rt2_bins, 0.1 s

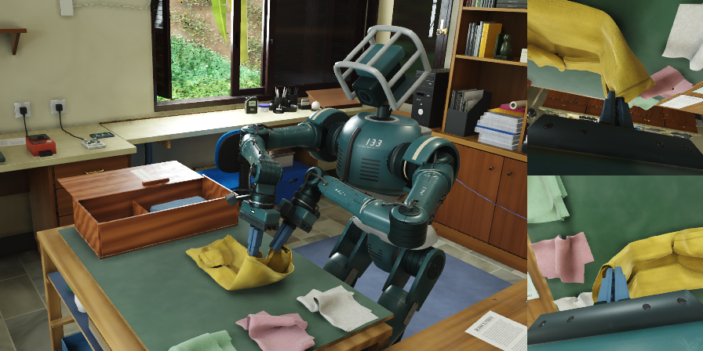R 542 70 144, 21 4 -98, 1 -100 -4, 2. L 470 72 141, 64 1 -77, 0 100 1, 3. Base. Camera 1237 1071 764, -55 -77 -32, -82 57 3

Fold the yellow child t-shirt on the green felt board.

0 128 124 130 128 128 128 251 128 125 131 128 128 128 250 128 128 128
